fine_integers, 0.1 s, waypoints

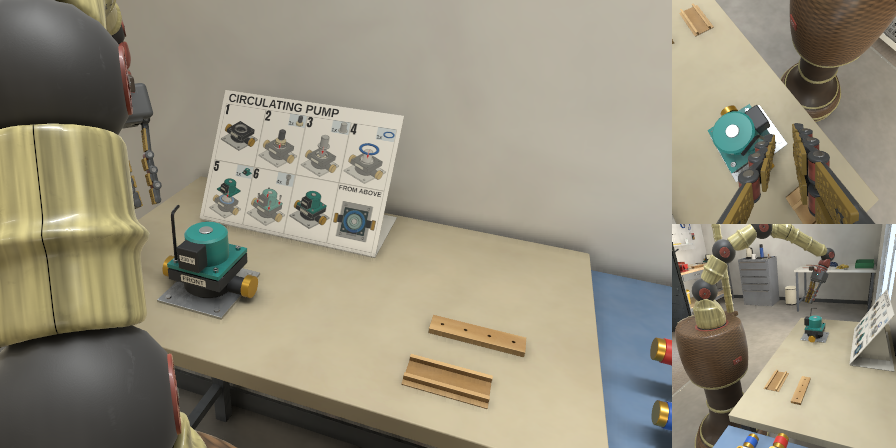R 406 455 205, -18 -47 -87, -95 31 2, 22. Base. Camera -78 -267 618, 72 49 -49, 58 -81 4
40634,45499,20481,15792,-21619,3940,2200,0,0,0

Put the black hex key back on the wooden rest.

40100,46002,17021,17916,-16779,7443,2200,-2,-4,0
